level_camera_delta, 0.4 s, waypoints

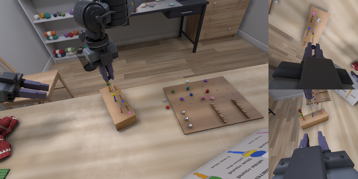R -360 321 348, 83 52 19, 22 0 -98, 30. L -130 319 399, 0 100 -1, -82 -1 -58, 13. Base. Camera 512, -7 70 71, 99 10 0

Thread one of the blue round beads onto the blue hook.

L501520502500500500487 B500500500
